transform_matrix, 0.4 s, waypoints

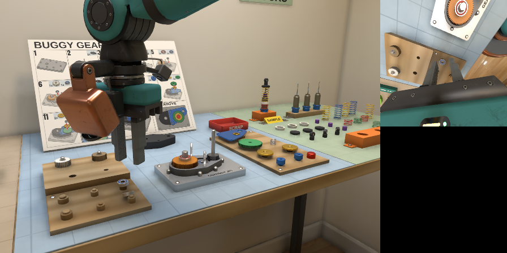R 524 123 868, 0 -1 -100, -97 -23 0, 28. Camera 132 411 1044, 64 -73 -26, -75 -66 0
matrix: 0.235 -0.972 -0.002 0.524 -0.972 -0.235 -0.007 0.123 0.006 0.004 -1.000 0.868; gripper: 0.028

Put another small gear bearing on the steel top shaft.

matrix: 0.328 -0.944 -0.006 0.528 -0.945 -0.328 0.001 0.138 -0.003 0.006 -1.000 0.846
